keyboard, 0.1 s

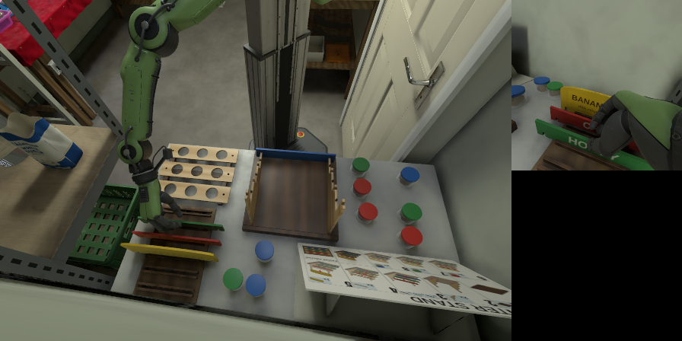R -266 667 250, 38 92 -12, -13 -8 -99, 15, tips 15 32 125, 24 62 125, 6 61 126, -10 40 66. Base. Camera 741, -5 85 52, 100 6 0

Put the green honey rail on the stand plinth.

> a1 k1 l1 x1
